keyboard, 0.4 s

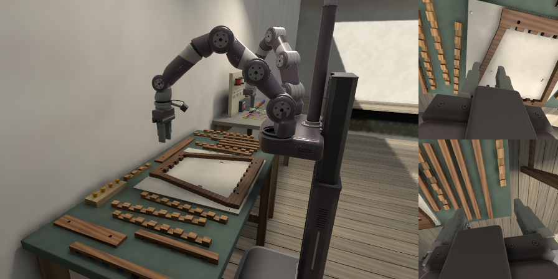R 263 339 1603, 0 100 0, 39 0 92, 94. L -178 341 991, 1 100 0, 39 0 92, 34. Base. Camera 566, 0 33 94, 100 -1 0

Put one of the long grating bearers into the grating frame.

R> s1 L> d6 f46 s92
